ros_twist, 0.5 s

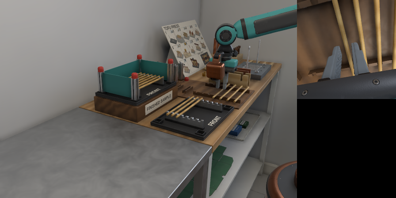R 489 254 47, 0 0 -100, -98 -21 0, 20. Base. Camera -117 1295 439, 67 -65 -36, -70 -71 -1

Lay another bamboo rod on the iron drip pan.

twist: {linear: {x: 0.000, y: -0.001, z: -0.019}, angular: {x: 0.00, y: 0.00, z: 0.00}}
gripper: {position: 0.020}
cmd_vel: {linear: {x: 0.000, y: 0.000}, angular: {z: 0.000}}
